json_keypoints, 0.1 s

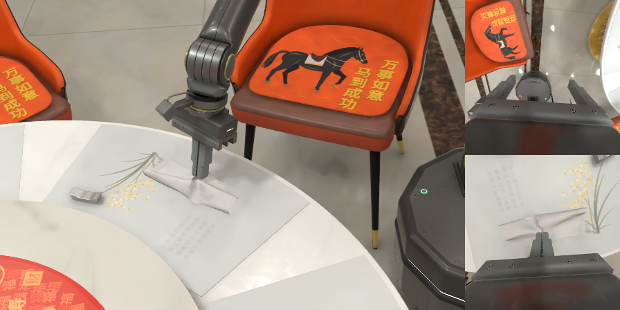R 360 -701 788, 19 -18 -96, -66 -75 1, 2. L 613 -78 1026, 0 0 -100, 0 -100 0, 110. Camera 1300 -556 1662, -74 -7 -67, -2 100 -8
{"right": {"points": [337.0, -680.2, 903.3, 367.5, -693.1, 787.5, 353.2, -709.5, 787.6]}, "left": {"points": [612.9, -78.7, 1146.4, 612.6, -143.5, 1026.3, 612.5, -13.5, 1026.6]}}

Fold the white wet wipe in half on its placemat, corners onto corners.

{"right": {"points": [325.9, -678.1, 892.8, 357.1, -689.1, 776.9, 343.4, -706.5, 777.0]}, "left": {"points": [613.2, -79.0, 1146.3, 613.0, -143.8, 1026.3, 613.0, -13.8, 1026.4]}}
